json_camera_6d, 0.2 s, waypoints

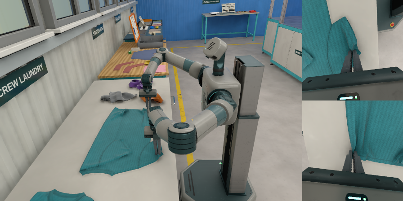R -16 72 1658, 6 89 46, -99 0 13, 6. L 38 295 1215, 7 89 46, 99 -2 -10, 5. Base. Camera 1632, -6 -89 -46
{"right": {"position": [-0.016, 0.072, 1.658], "rotation": [-0.115, 0.459, -0.881, -0.992, -0.003, 0.128], "gripper": 0.006}, "left": {"position": [0.038, 0.295, 1.215], "rotation": [0.081, -0.464, 0.882, 0.995, -0.021, -0.102], "gripper": 0.005}, "base": [0.000, 0.000, 0.000]}

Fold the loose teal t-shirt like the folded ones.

{"right": {"position": [-0.014, 0.075, 1.660], "rotation": [-0.117, 0.459, -0.881, -0.991, 0.005, 0.134], "gripper": 0.005}, "left": {"position": [0.037, 0.297, 1.217], "rotation": [0.080, -0.463, 0.882, 0.995, -0.022, -0.102], "gripper": 0.004}, "base": [0.000, 0.000, 0.000]}
